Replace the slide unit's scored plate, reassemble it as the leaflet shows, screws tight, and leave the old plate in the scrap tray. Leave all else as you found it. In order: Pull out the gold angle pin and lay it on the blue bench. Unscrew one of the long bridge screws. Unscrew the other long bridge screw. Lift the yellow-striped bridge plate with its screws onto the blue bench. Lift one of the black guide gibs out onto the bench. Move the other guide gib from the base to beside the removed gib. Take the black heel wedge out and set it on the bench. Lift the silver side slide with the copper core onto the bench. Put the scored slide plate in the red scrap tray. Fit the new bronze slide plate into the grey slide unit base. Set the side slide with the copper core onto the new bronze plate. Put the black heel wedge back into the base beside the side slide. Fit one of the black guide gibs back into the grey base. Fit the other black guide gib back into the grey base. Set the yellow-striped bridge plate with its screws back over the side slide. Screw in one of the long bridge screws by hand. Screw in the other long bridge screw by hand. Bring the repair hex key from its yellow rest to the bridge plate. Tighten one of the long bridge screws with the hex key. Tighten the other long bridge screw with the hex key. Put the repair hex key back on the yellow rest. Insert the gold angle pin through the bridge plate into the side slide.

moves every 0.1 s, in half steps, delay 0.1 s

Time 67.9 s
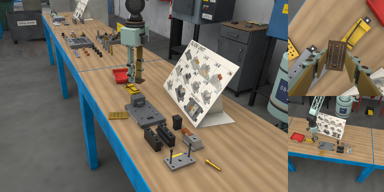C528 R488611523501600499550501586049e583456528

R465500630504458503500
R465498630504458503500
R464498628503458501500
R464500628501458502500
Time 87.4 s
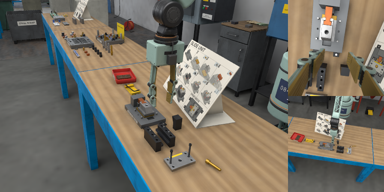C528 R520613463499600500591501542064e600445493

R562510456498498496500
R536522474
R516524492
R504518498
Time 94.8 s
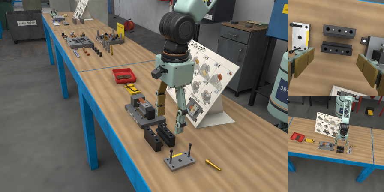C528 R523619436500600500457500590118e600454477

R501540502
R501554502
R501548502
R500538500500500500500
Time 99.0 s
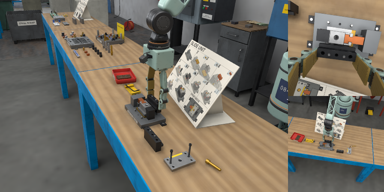C528 R513623482500600500457500590095e591452503

R497500499
R498506501
R500512500
R500512500
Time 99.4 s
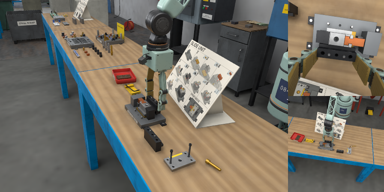C528 R513624481500600500457500590095e590453503

R500510500
R500504500
hold
hold
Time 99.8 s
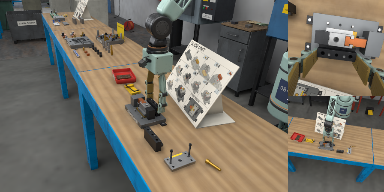C528 R513627481500600500457500590095e589455503

R500502500500500500513
hold
hold
hold
hold
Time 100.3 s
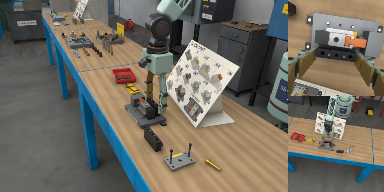C528 R513627481500600500457500590109e588455503

hold
R500494500
R500464500
R500432496500500500509
R499420476
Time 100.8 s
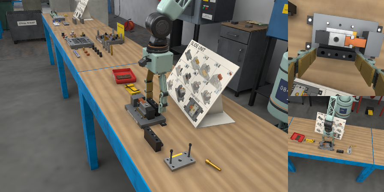C528 R513625481500600500457500590109e590453503

R493434452
R487464416
R484490389
R480506373
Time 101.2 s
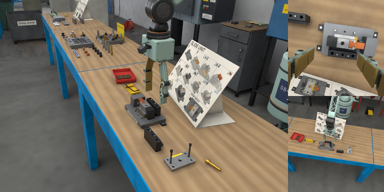C528 R511610472500600500457500590117e595447499

R481508370
R481504370
R481510374
R484520393496498502500
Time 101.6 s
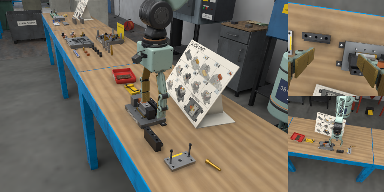C528 R507611445501600501457499590117e594457484

R488532418
R494538454
R498536479
R499522494
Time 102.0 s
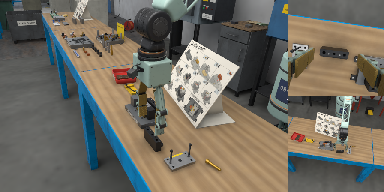C528 R505616428501600502457499590117e592467473

R500510500
hold
hold
R500522500498500501491
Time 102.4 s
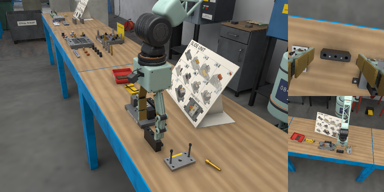C528 R505619427500600500456500590117e591468473

R500542500
R500556500
R500550500
R500536500
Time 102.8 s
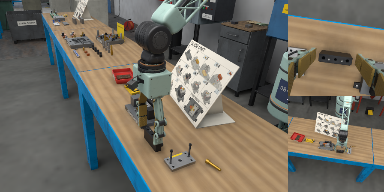C528 R505626427500600500456500590109e589472472

R500526500
R500514500
hold
hold
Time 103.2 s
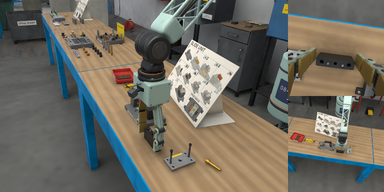C528 R505632427500600500456500590109e587476471

R500498500500500500460
R500500500500500500460
R500500500500500500460
hold
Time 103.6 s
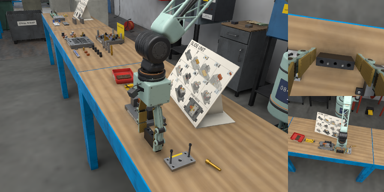C528 R505632427500600499456500590108e588475471

R500500500500500500460
R500500500500500500490
R500500500500500500490
R500500500500500500490
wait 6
R500490500
R499478503
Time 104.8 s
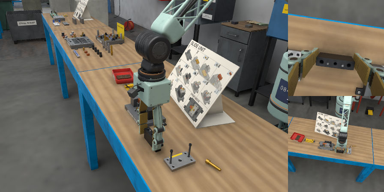C528 R505632427500600499456501590095e588475471

R496452518
R488434538
R477430571
R467444597
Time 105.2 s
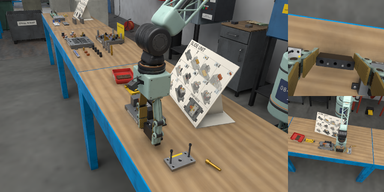C528 R504625431499600500456500590095e589470474

R462458613
R462460613
R463460610
R467464604503502501500
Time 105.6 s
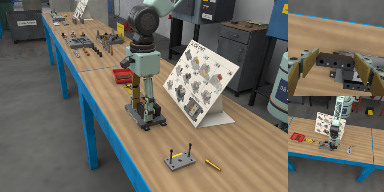C528 R496616453500600498456502590095e587463489

R474492579
R484522551
R493544524
R499542507
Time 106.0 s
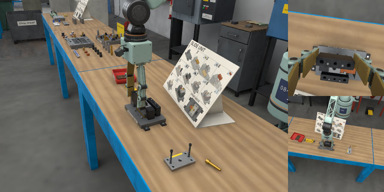C528 R491614470500600498457502590095e584463499

R501530497
R501522497
R500508500
R500498500
